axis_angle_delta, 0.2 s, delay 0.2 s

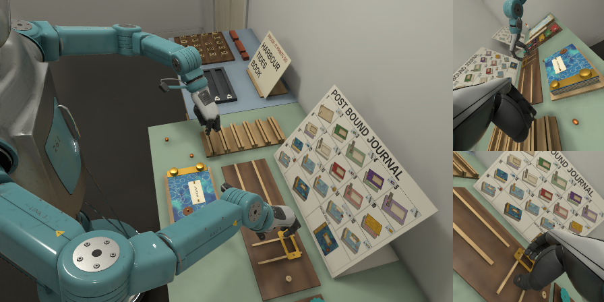R 636 -325 65, -1 0 -100, 100 7 -1, 45, tips 15 17 124, 21 77 125, 4 77 125. L 543 32 106, 0 0 -100, -47 88 0, 0, tips 21 -44 80, 18 -48 125, 6 -44 75. Base. Camera 425 -648 781, 17 65 -74, 97 -25 1

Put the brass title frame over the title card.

right position: 4.2 -2.6 -0.5; rotation: -0.04 -0.17 -0.98 3.9; gripper: 4.5; thumb: 0.0 0.0 0.0; index: 0.0 0.0 0.0; middle: 0.0 -0.1 0.0
left position: 0.0 0.0 0.0; thumb: 0.0 0.0 0.0; index: 0.0 0.0 0.0; middle: 0.0 0.0 0.0
base: 0.0 0.0 0.0
